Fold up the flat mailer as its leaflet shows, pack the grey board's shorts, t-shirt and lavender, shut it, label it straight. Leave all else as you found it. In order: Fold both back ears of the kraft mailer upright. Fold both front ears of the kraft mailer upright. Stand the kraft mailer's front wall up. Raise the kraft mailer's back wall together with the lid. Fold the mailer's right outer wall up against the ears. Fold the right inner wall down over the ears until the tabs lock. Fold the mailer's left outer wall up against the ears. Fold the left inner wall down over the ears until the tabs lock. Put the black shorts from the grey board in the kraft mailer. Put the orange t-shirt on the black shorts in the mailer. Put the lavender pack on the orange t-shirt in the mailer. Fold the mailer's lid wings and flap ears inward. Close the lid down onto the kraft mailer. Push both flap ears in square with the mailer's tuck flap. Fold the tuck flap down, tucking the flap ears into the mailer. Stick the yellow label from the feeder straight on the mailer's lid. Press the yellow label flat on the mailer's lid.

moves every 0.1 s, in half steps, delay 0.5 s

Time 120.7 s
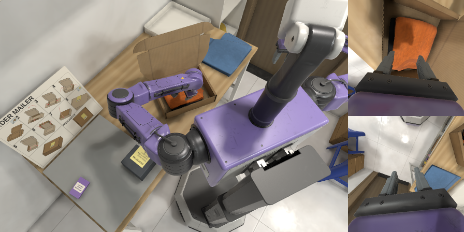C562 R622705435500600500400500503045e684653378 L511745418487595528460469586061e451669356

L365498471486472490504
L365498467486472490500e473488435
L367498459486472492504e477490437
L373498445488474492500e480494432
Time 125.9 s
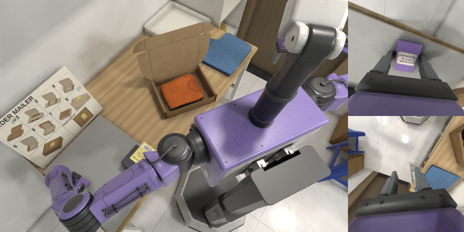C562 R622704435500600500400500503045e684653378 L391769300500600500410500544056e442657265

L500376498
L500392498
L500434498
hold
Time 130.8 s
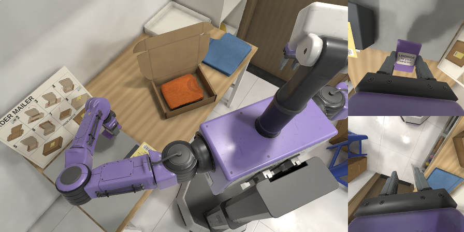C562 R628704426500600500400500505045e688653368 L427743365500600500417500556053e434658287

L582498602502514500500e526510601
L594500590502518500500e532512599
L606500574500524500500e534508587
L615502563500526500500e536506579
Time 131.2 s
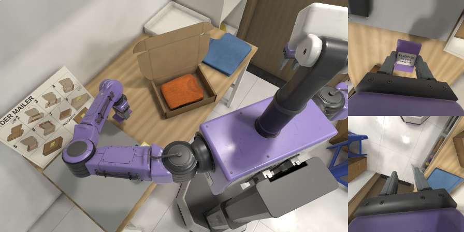C562 R628705426500600500400500506045e688653368 L437742386500600500419500558053e433660306

L621506555502530500500e538508573
L623506551502530500500e544508575
L625506549500530500500e550512573
L623506549500530500500e558516575
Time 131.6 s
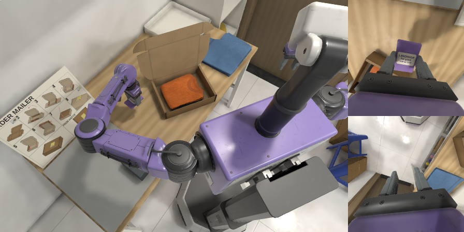C562 R628705426500600500400500506045e688653368 L451741404500600500423500564053e437662325

L623506549500530500500e564516573
L621510549502532500500e570516572
L615528547502530500500e575524564
L603552540502526498500e579536558
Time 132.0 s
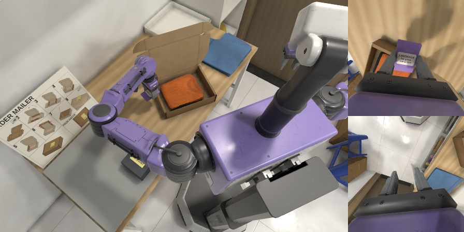C562 R628705426500600500400500506045e688653368 L471742415500600500435500576053e444663339

L571586528502516498500e569552540
L536604515502508500500e554558519
L510592504
L498562500
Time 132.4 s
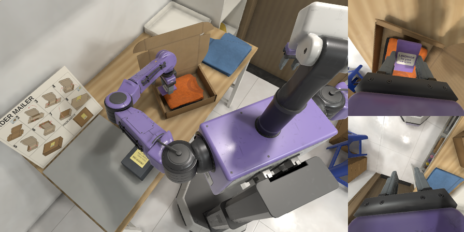C562 R628705426500600500400500505045e688653368 L492743423500600499450500587053e455666352

L496530498502500500500
L498512500500500500522
hold
hold
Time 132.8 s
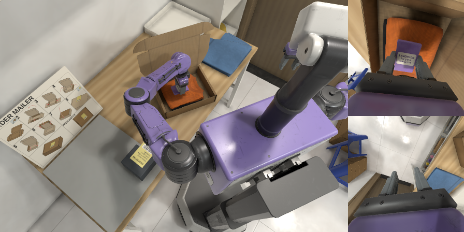C562 R628705426500600500400500505045e688653368 L507755429500600499461501592053e468673359

hold
hold
hold
hold
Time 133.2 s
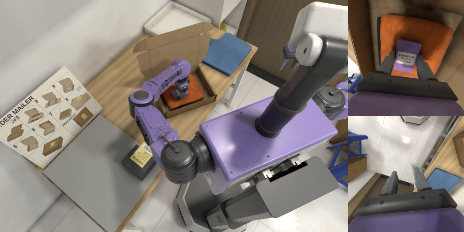C562 R628704426500600500400500505045e688653368 L507763429500600500462500592074e470677360

hold
L498500498
hold
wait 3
R472494521504476504500 L500454500
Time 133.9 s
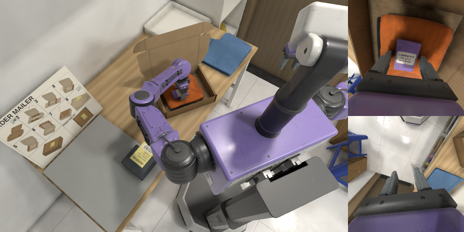C562 R628704426500600500400500506045e688653368 L507764429500600500462500592075e471678360

R443486541506452510500 L496410498e466456493
R421480558508434512500 L480376496502500498500e446440483
R415478560508430514500 L462376487502500496497e437440471
R413478560510428514500 L440386479502500492500e427442454
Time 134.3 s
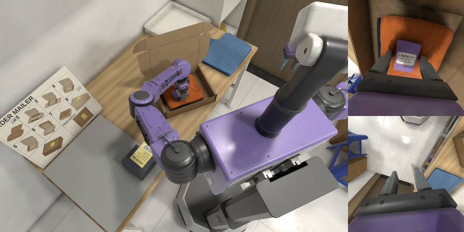C562 R628704426500600500400500506045e688653368 L507764429500600500461500592075e470677360

R413478560510428514500 L425396470502500490496e425450444
R415478560512428516500 L411404464502500488500e425458434
R415478560512428516500 L407410464502500488495e430460426
R415478558512428516500 L403414464502500488500e438468425
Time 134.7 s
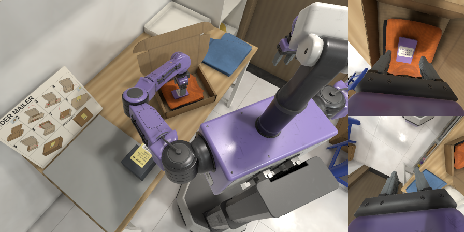C562 R619702433495600502402495478045e686654376 L505749428500600501462499592074e465672359

R415478558510428514500 L403416464502500488495e446472425
R415478558510428514500 L401414462502500488500e452470425
R415478558510428514500 L403414462502500488496e460472429
R415478558510430516500 L403414468502500488500e467476433
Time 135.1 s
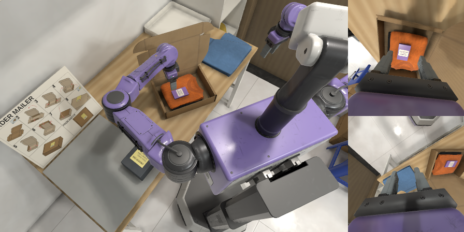C562 R604699443485599503421490439045e679654389 L492731423506600503462499592063e453663350

R413476558510430516500 L405412476504500486495
R405478562512430516500 L410412502504500484500
R397478564512432514500e385510559 L419414532504500482496
R389480566510438514500 L440422571506500482500
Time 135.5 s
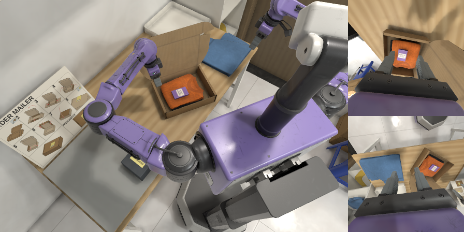C562 R590695454476597499455488411045e669654401 L475717417513599505461500592054e442657336

R385484565508446512500 L460434599506500482500
R387486562508454510500 L480446612506500484500
R393484556508460508500 L487454614506500486500
R419488540506472506500 L496468586506498490500
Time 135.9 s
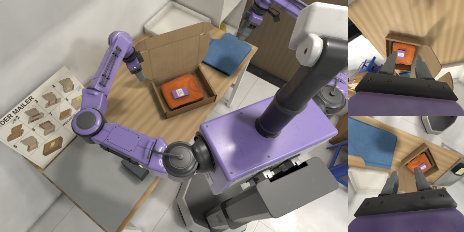C562 R572690465469595492502492400045e650654414 L458700416522597509461501592045e438652328

R454492521504484504500 L499482548504498494500
hold
hold
L502498500
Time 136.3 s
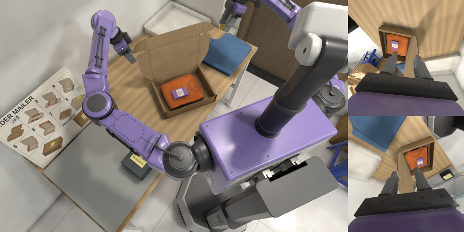C562 R555688475467593486529496404045e631654420 L452690431532594511462502592045e444649339

hold
hold
hold
R490526496 L510526504
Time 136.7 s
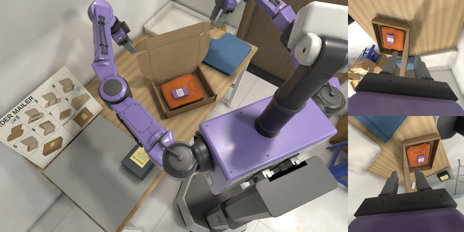C562 R546687479466593483539498408045e614652421 L452687439536593513461502592045e455647352

R480550492 L520552506e496530502
R472572489 L528574511e496540500
R470576491 L528578513e496542502
R470578489e490542498 L528578513
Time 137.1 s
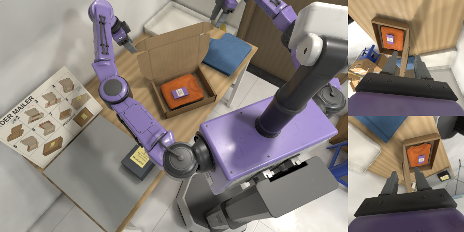C562 R547687479466593484539498408045e614652421 L452687440535593513461502592045e455647352

R472572487 L526572511
R482550490 L520550506
hold
R498506498
